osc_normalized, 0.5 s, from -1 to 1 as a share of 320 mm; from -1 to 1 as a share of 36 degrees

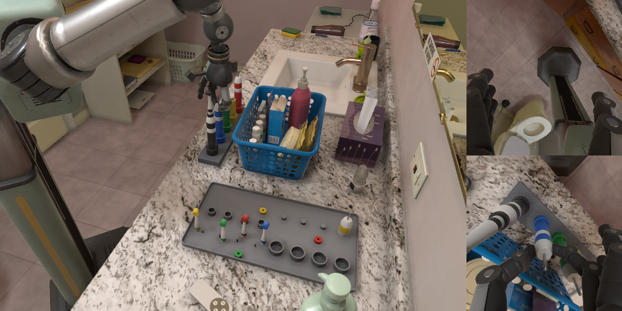R 477 -135 154, -1 5 -100, -10 99 5, 16, tips 0 -18 144, 23 78 145, 0 15 146, -23 81 144. L 300 207 345, 0 0 -100, 0 -100 0, 126, tips 0 76 145, 23 -74 147, 0 -74 147, -23 -74 147. Base. Camera 161 -924 670, 32 70 -64, 91 -42 0

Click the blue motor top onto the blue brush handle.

[-0.001, 0.001, -0.042, 0.002, -0.006, 0.000, 0.99, 0.000, 0.000, 0.000, 0.000, 0.000, 0.000, 0.000, 0.000, 0.000, 0.000, 0.000, 0.000, -0.001, 0.000, 0.000, 0.000, 0.000, 0.000, -1.00, 0.000, 0.000, 0.000, 0.000, 0.000, 0.000, 0.000, 0.000, 0.000, 0.000, 0.000, 0.000, 0.000, 0.000, 0.000]
